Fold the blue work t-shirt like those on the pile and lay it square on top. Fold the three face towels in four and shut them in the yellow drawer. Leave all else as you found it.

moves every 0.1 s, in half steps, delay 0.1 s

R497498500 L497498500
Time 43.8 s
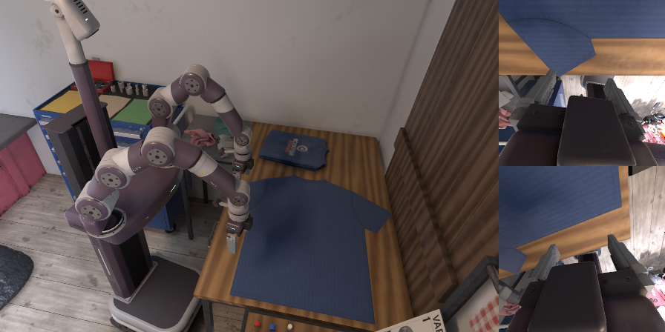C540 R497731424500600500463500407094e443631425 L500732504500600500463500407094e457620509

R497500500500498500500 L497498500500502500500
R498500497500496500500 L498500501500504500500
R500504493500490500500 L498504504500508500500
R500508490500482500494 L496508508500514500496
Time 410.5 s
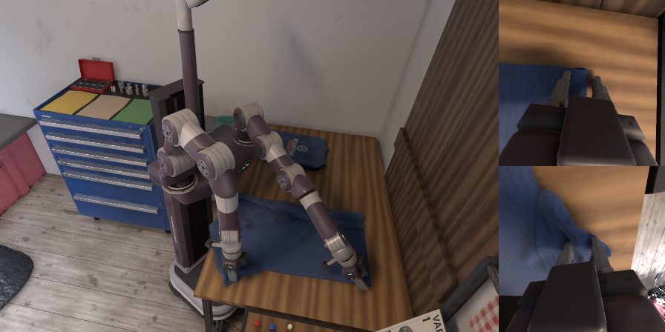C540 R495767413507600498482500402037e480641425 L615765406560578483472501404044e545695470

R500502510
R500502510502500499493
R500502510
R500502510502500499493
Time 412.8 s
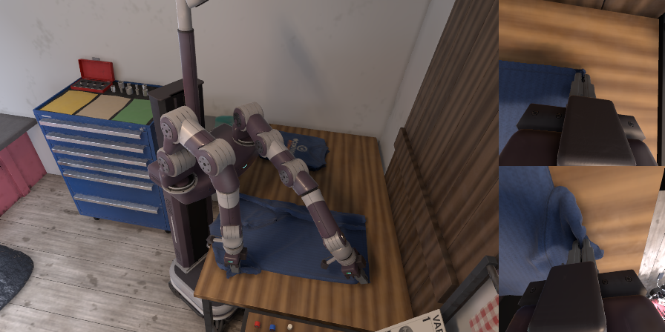C540 R496767418507600498481500402007e481641429 L615765407560578483472500404004e546688469

L498504511
L499506513
L501506512
L501506512
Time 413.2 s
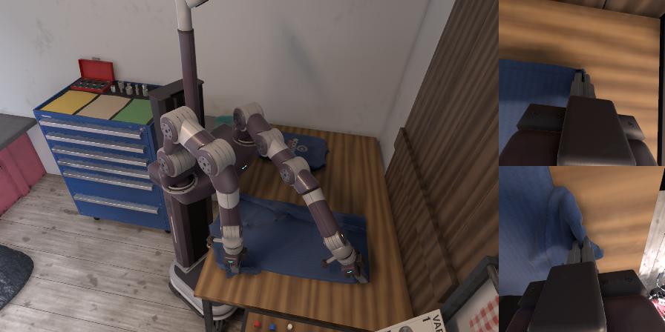C540 R496767418507600498481500402007e481642429 L615765408560578482473499404004e547686469

L499506513
L501506514
hold
L501506512
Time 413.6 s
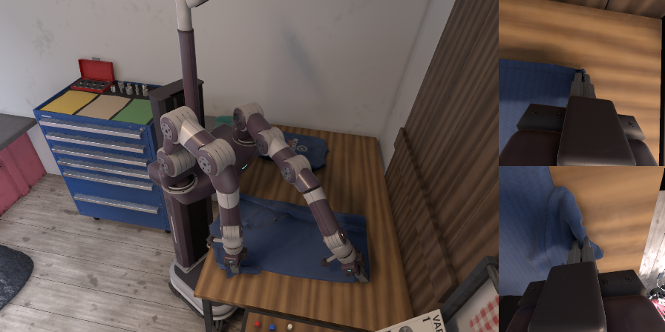C540 R496767418507600498481500402007e481642429 L615765409560578482473499404004e548684469

L502506513
L499504513
L499506513
L501506512
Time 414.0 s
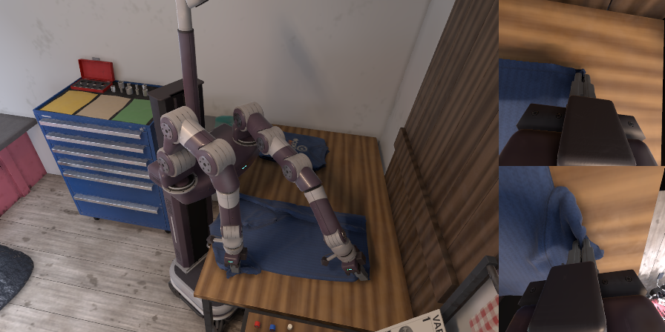C540 R496767418507600498481500402007e481642429 L616765411560578483473499404004e548682469

hold
L499506508
hold
hold
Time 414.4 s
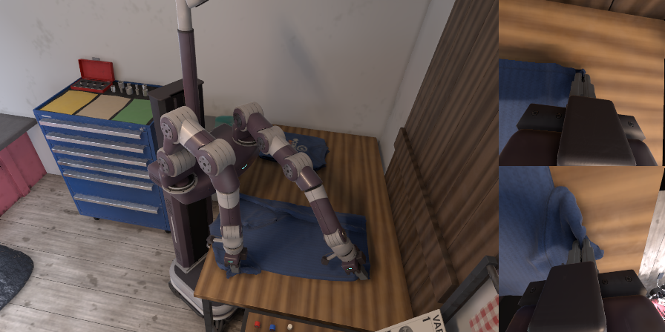C540 R496767418507600498481500402007e481642429 L616765411560578483473499404004e549681469

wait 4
Re492508506
hold
Re483510515 Le498506501
R500502503
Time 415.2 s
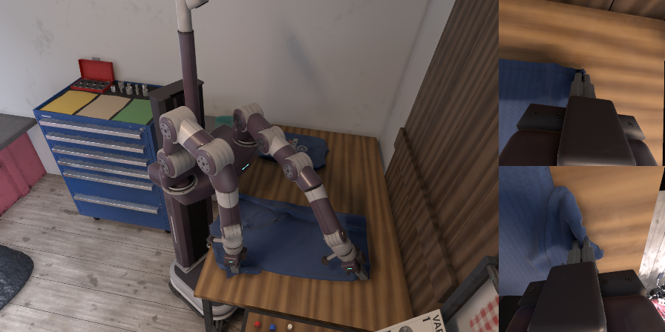C540 R495767418507600498481500402007e480642430 L616765411560578483473499404004e549681469

R498496504 L499502506
R499490506501500502500 L499498506
R500478507502500506495 L499490506
R502466513503500508500 L499482506498500501500
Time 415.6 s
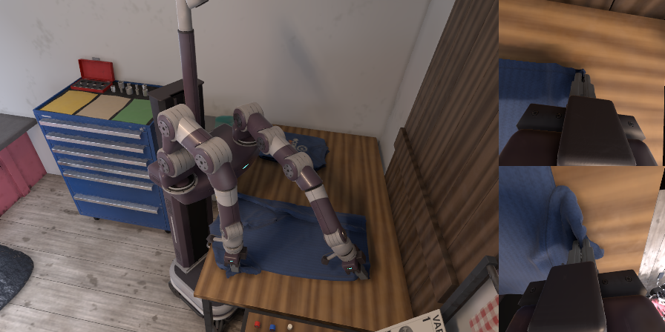C540 R495766418506600499481500402006e478641432 L616765412559579483473500404004e549680469

R504458519504500509500 L499474506497500502500
R505452524507500512500 L498470511498498504500
R504454529507500512500 L501470514495498504500
R504458536505500511500 L502474516494498505500
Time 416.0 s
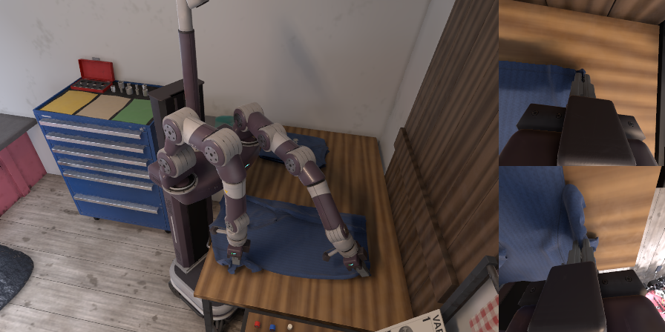C540 R496757421499600502481501402006e485631430 L616760412558579482473498404004e550673469

R507460544504500509500 L503476520492498506500
R508464549506500508500 L503478525491498504500
R509470550507500510500 L503482528491498504500
R509474550508500511500 L503486528490498507500
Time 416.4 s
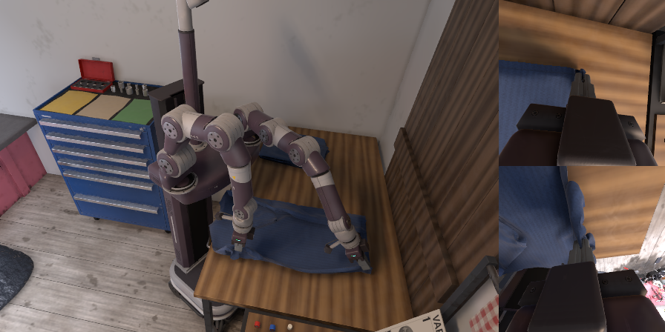C540 R498748430492600505481503402004e486624438 L617755416556580477474491404004e553663471

R509478553508500511500 L503488528490498507500
R511482556507500510500 L504488529490498507500
R510488557507500510500e496508535 L503492528490498507500e511486509
R510494557509500509500 L503494528489498505500
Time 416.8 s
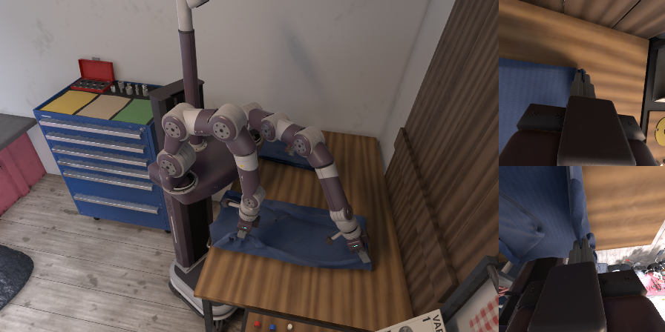C540 R500744442483598509481506402004e489621445 L618752422552581472476482404004e556656475

R508498559509500509500 L503496528488498507500
R510502557508500507500 L503500528489498508500
R510504557508500507500 L503504528489498508500
R510508557505500506500 L503504528488500507500
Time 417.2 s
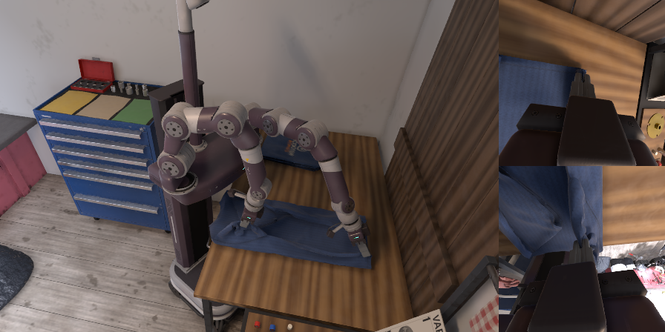C540 R502743454477596513480509402004e490624453 L619752428549581466479473406004e559653479

R510514555 L501508529489500505500
R509520553503502500500 L498514531492498506500
R508528549 L500520527492498506500
R506534542 L498522521492500506500
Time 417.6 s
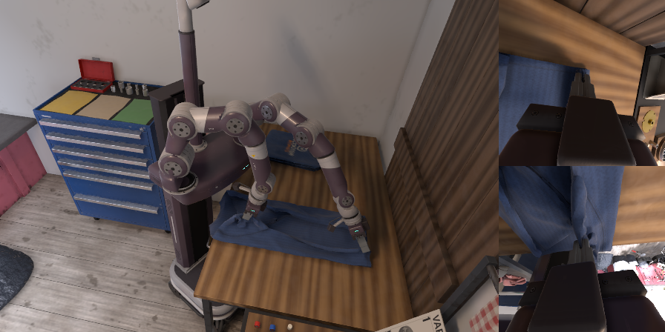C540 R505746466473595515480510403004e495627460 L621753433545580460481465408004e557658488

R505540534 L497524517494500505500
R503544525 L499524513495500504500
R502540516 L500522510497500502500
R500532510 L498516504
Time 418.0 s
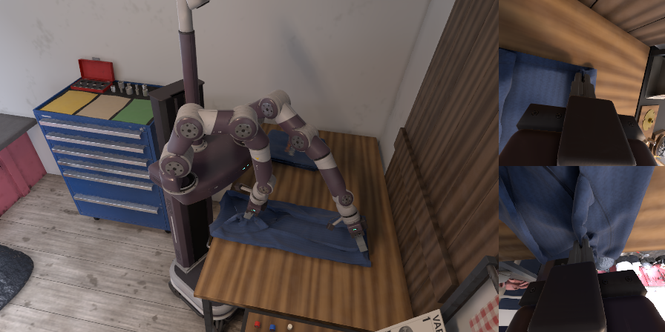C540 R506755474473595516480510403004e499635464 L621759437542579456482460410004e555667494

R499522506 L497510502497500500500
R498512504 L497506502
R497504502
hold
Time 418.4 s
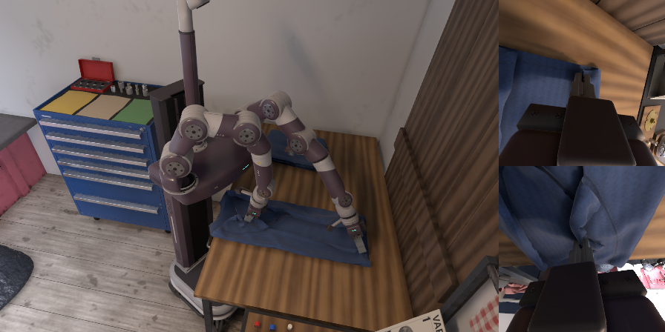C540 R506761475473595516479511403004e501640465 L621762438542579455482458411004e555671496

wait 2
R497500500
L498498497
R498498497
hold
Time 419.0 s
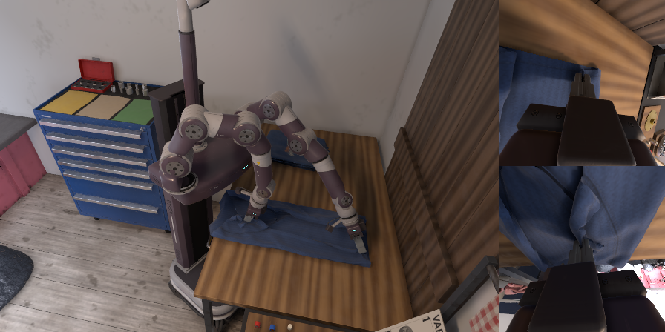C540 R506761475474595516479511403004e502640465 L621762438542579455482458411004e555671496

L497498500
hold
R498500501500500500520 L497498500500500500520
hold
hold
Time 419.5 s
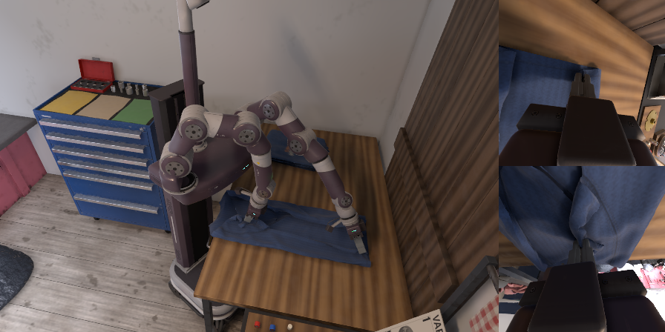C540 R506761475473595516479511403018e502640465 L621762437542579455482458411009e555671496

hold
hold
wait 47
R497492500 L498494504
R499482498 L496492508
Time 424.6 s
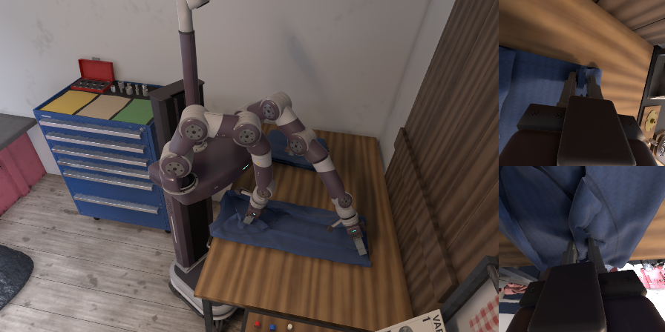C540 R506761475473595516479511403024e502640465 L621762438542579455483458411024e555671496

R500468497 L493486515
R499460496500498500500 L490482524
R497464490502494496500 L490474530506500501500
R494472482504492492500 L488470534510500500500
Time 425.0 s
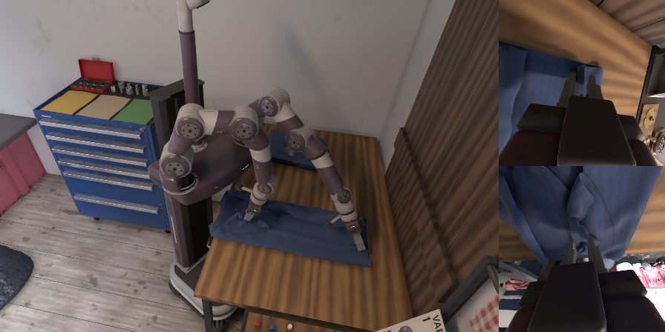C540 R507754474474595516481511403024e499634465 L620759442542579455483459411024e553669498

R487482465507488490500 L486466535514500499500
R479492451509484489500 L485466533517500500500
R480496448507486490500 L487470527516500501500
R480498453506490491500 L489476523514502499500
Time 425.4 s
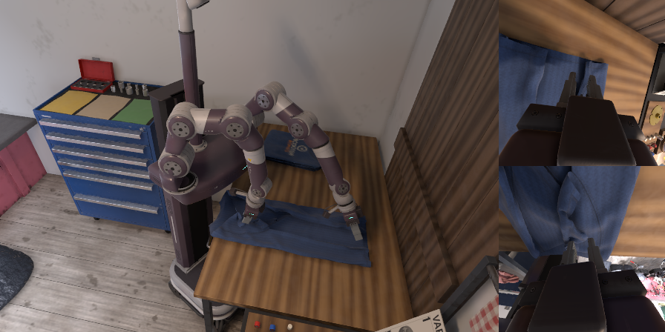C540 R504751465480596520491518402024e494630458 L617752449542583463482468407024e554656498

R484498465504492495500 L490484517510502500500
R489498478500494497500 L493488510506500501500
R494500492499498498500
R496500498
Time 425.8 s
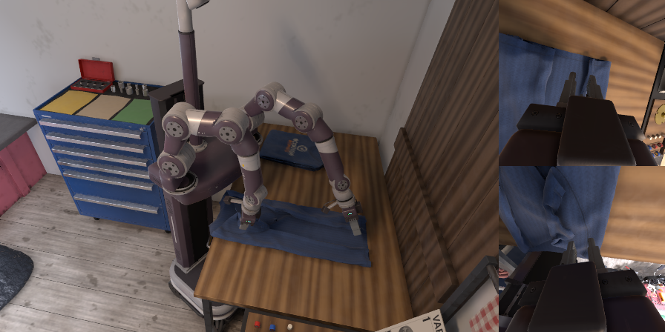C540 R501750458483596522497521402024e490629452 L616749451542585468482474405024e556646496

hold
hold
L497498502
R498500501500500500497
R498502501
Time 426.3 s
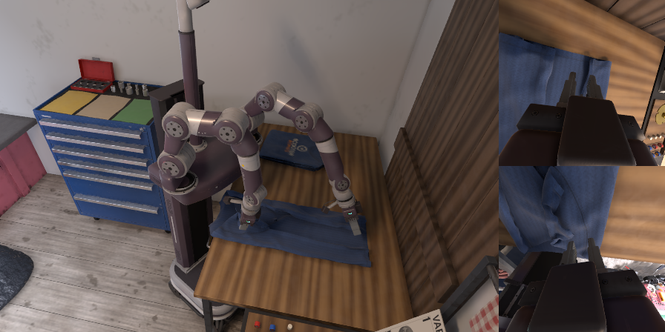C540 R501750458483596521497521402024e490629451 L616749452542585468482474405024e556646496

R497504500502498499492
R494508499502496496500
R492514499502494496487
R492522499504492495500
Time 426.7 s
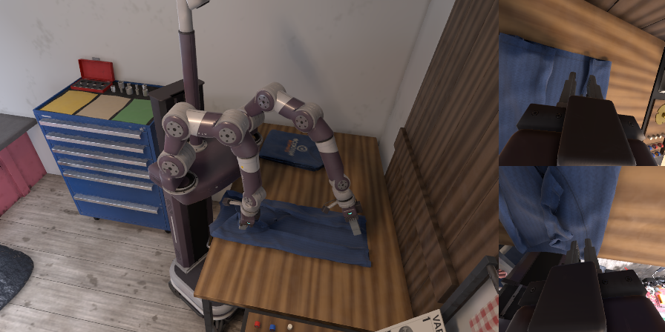C540 R501752458484596522499522403000e490630451 L616749452542585468482474405024e556646496

R491528501504492492500
R492532503504494492500
R495536506502498493500
R497526512503496498500
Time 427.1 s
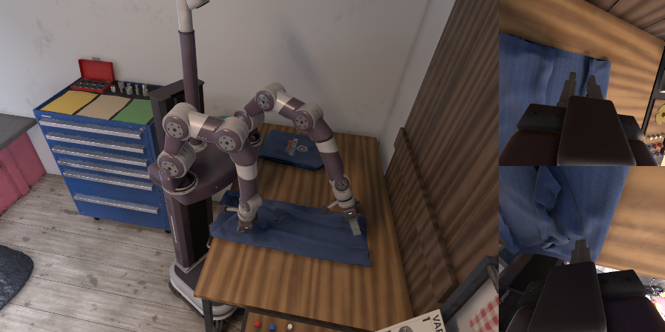C540 R499759459487596525505525403000e490636449 L616749452542585468482474405024e556646496

R497508517505490504500
R502498526506484505500
R506496535508482507500
R508496539508484507500
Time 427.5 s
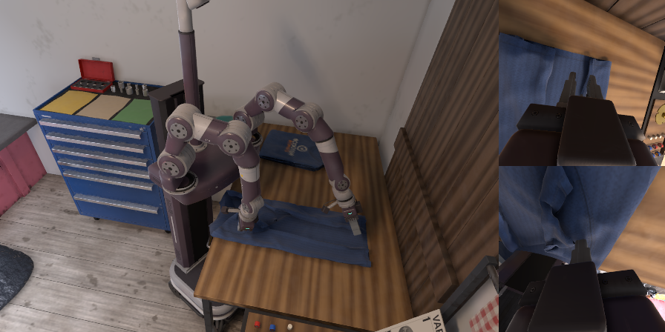C540 R500761463482595527513529405000e493640451 L616749452542585468482474405024e556646496

R507496540506486505500
R507496537505490504500
R508498534
R508498534
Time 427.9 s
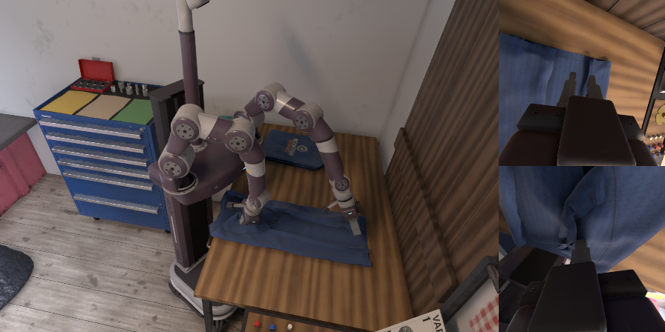C540 R502761472476593528521534408000e497641457 L616749452542585468482474405024e556646496

R508498534
R508500534
R509500533
R509500533
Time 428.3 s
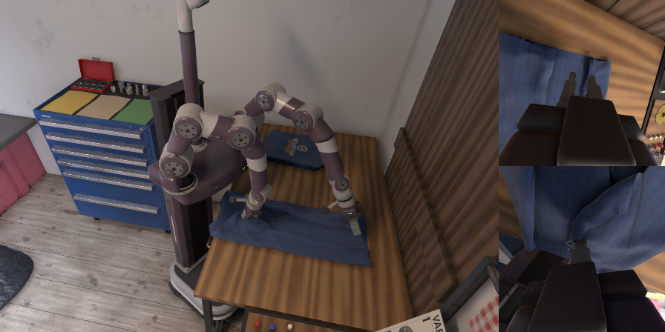C540 R504761479476593528520534408000e497641462 L616749452542585468482474405024e556646496

R509502533
R510502535
R511502536
R510502535
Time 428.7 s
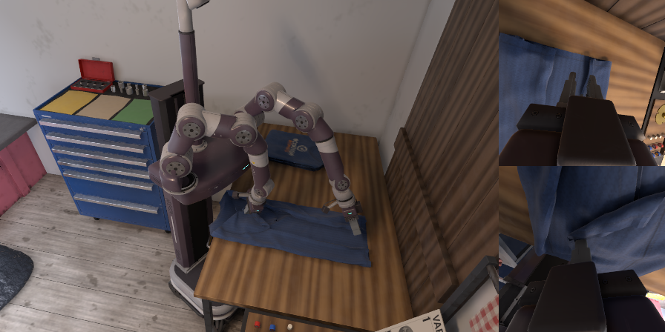C540 R506762487476593528520534408000e498643468 L616749452542585468482474405024e556646496

R511500532
R508496521 L497498500
R505490506
R504482495
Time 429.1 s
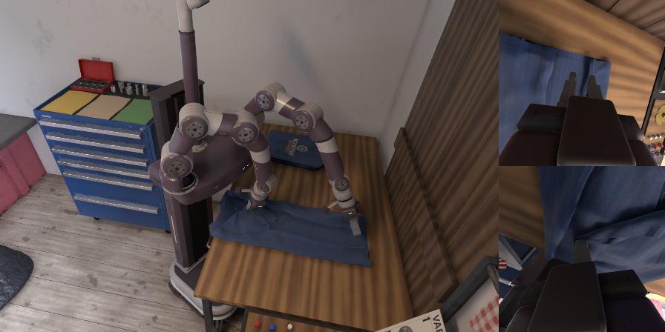C540 R509762493476593529520534408000e499643472 L616749452542585468482474405024e556646496

R505472489
R507468485
R507470485
R503476488
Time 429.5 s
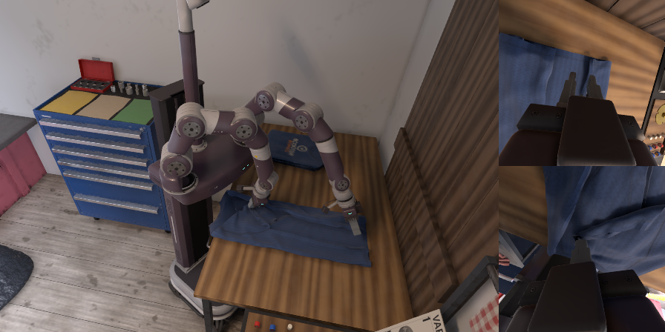C540 R511756490476593529520534408000e498639471 L616749452542585468482474405024e556646496

R501484492
R499492496
hold
R497498500
hold
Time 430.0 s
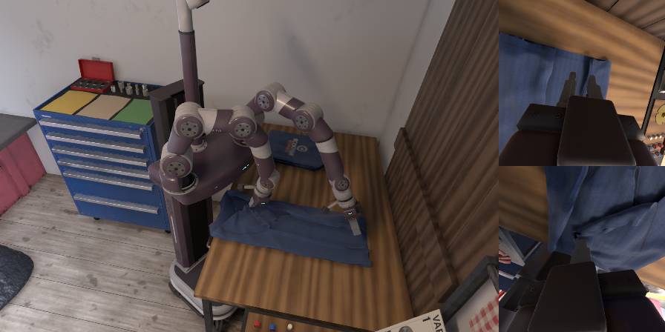C540 R511753488476593529520534408000e497636469 L616749452542585468482474405024e556646496

hold
R498498497500500497500 L498498501503502500500
R496500491501498494500 L498498501503504500500
R494500482501494492500 L498498501503508500500
R493498470499490488500 L500496500503514500500
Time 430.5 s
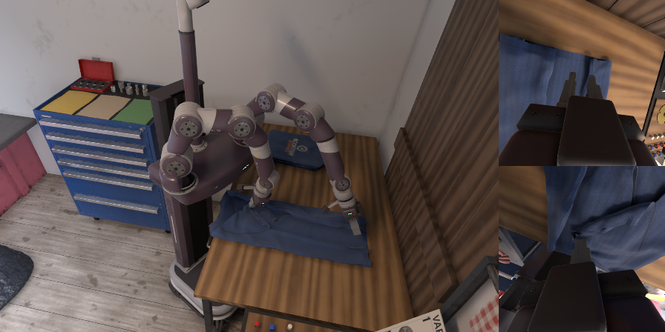C540 R511753487477593529522534408000e497636468 L616749452541586469481475405024e557645495

R493498460500486483500 L498494501506520501500
R493500456500482480500 L498494504507526502503
R495500459501482477500 L498494504507528502500
R500500466500482476500 L498494504507528502500
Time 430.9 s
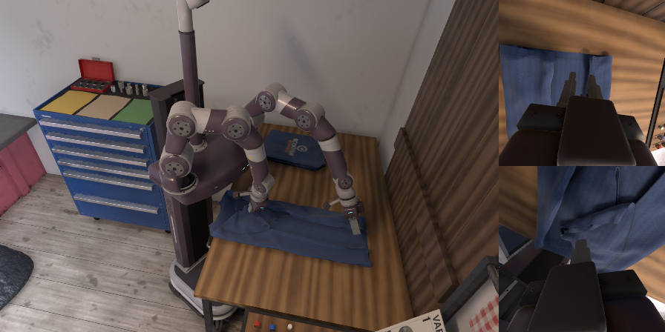C540 R510753479486595528535531412000e492634463 L616749452535588467467478408026e558646497

R502508476497484480500 L496494505507528502500
R503518483495490484500 L496492508504530502503
R506528488495496486500 L495492506504532502500
R507536490495498486500 L493492508504532502500
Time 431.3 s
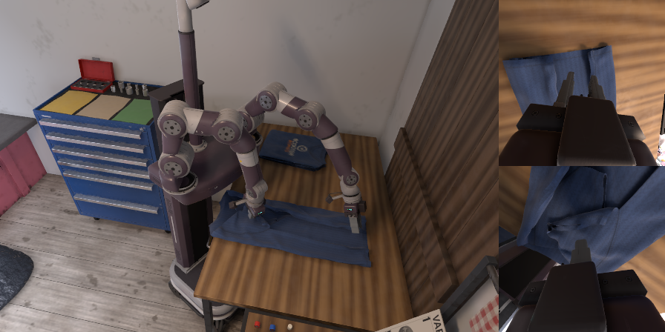C540 R511755474498596527549524416000e487635460 L616747453526590464447482417030e559646500

R511530495495498489500 L495494506504530502500
R517512503493496490500 L497496502503528500500
R527502513493496490500 L497498500504526499500
R535500524493496490500 L497498500506526498504
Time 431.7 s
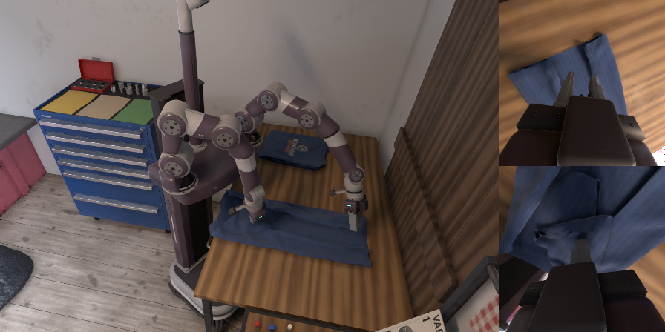C540 R514761473505597523553517417000e486641461 L615747454516591462429483431030e561648502

R538500529494496492500 L498500501503526498500
R540500528495496494500 L498498501503526498500
R540500528496498495500 L498498504503526498500
R538500529496500495500 L500498507503524498500
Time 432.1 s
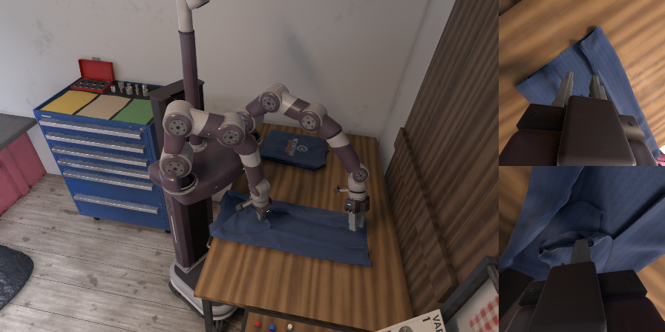C540 R523762478510598518556509418000e490642466 L615747454510592462417487446034e563650502

R537500527 L500498510502524496500
R535500524499500496500 L500496510502524496503
R531496515 L498498507503524498500
R526492506 L494498502502526499504
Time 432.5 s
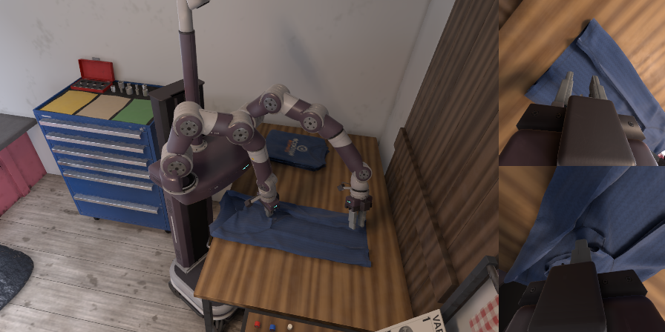C540 R531762484513598516556506418000e496643471 L616747456505593463408490463035e564651503

R522480499 L493496498500528497500
R518466497499500498500 L489498495502526496500
R515462497 L485498493502522496500
R510464497 L487498492500520497500
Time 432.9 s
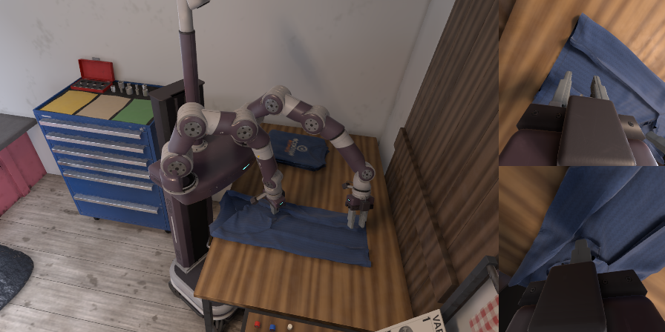C540 R537758485514598516556506418000e498640471 L615747456499593464402492482039e565652503

R508472497 L491498494500514497500
R505482496 L492498496502508499500
hold
hold
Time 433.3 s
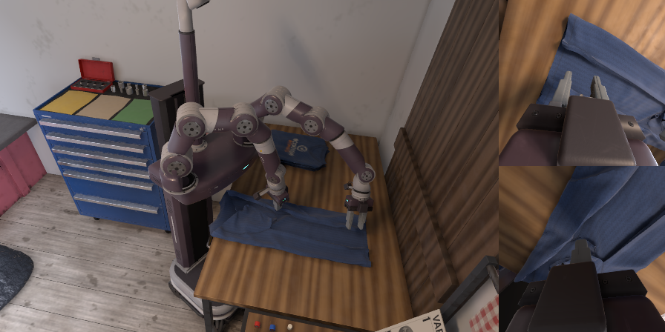C540 R539752484514598516556505418000e498635471 L613747455496594465400494494039e565653502

R500498493e508496494 L496496498500502500500e500504500
R500496480502500499510e505496486 L492496493499504498500e497504500
R506494461500502497508 L488498487499508498500e496504495
R509494441500502497500 L483498483499510498503e497502490
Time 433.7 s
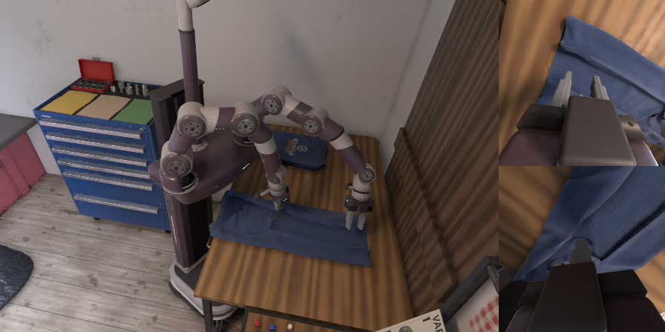C540 R540752482514598516557505418010e499634469 L612747454496594465400494496039e564653502

R513492419500500497506 L478496476500514497500
R515490402501500494513 L473498470500518497500
R518490395501500494500 L474498467499520498500
R520490394499500496506 L472498468499520498500
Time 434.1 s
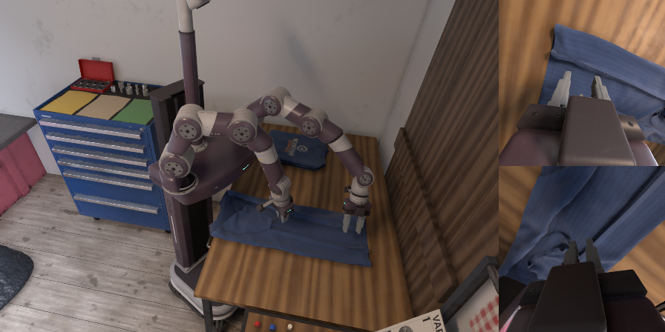C540 R543750465517597517556505417019e498635459 L608747449494594465400496506042e563653499

R518492395498502494500 L472498471500520497500
R518490395498502494507 L472496471500520497500
R518490395499500496500 L473496470499520498500
R518490395499500496507 L472498468499520498500
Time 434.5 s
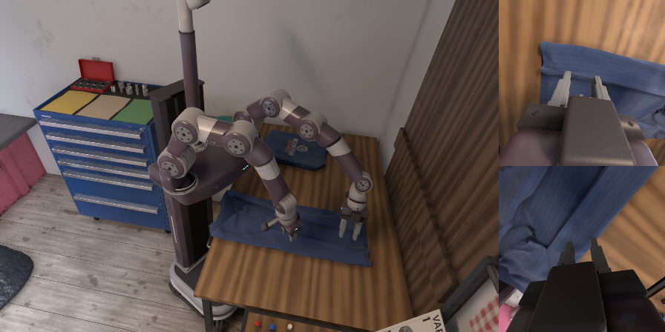C540 R548748442521596518556503417032e497637445 L603747442490594467402497522042e561654495

R520490394498500494500 L472498468499520498500
R519492397498502494504 L474496472498518497500
R515492415499502496500 L478496476499516498500
R512492435 L481498481499514498503
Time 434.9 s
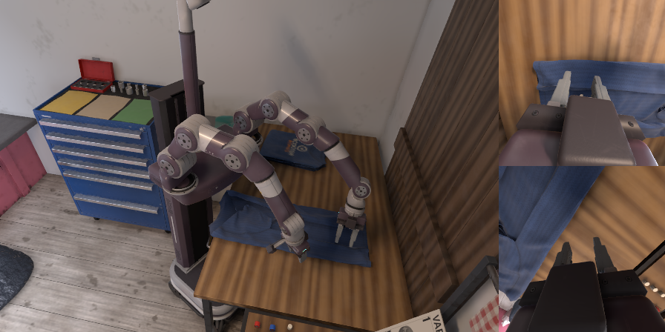C540 R553747419524595518556501417043e497641432 L597746435487594468407499536042e559655491

R507494455499500498500 L486498488499508498500
R506496474 L491498494500504500500
R502498489 L494498499500502500500
R499500498499500498500
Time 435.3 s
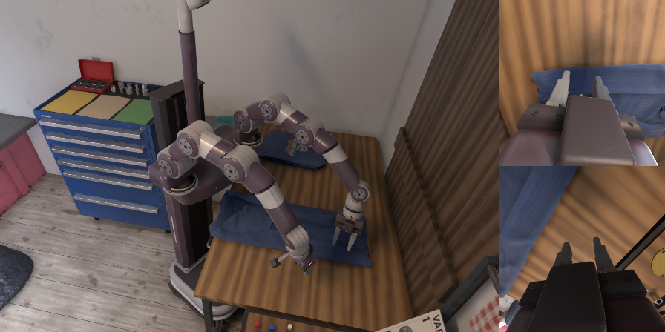C540 R555746408525595518556501417043e497645427 L594746431485594469410500543045e558656488

hold
hold
hold
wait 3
L500498503
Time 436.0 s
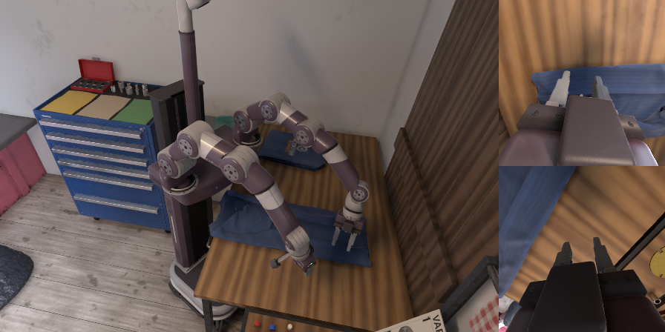C540 R555746407526595518556500417043e497645426 L594747431485594469410500543045e558656488

R500496503
hold
hold
hold
B501499503
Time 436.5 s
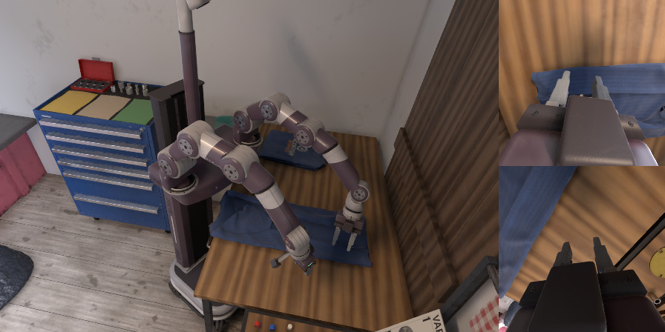C540 R555746407526595518556500417043e497645427 L595747432485594469410500543045e558656488

B503497513
B507494527
B511491541
R499500498 B514489553
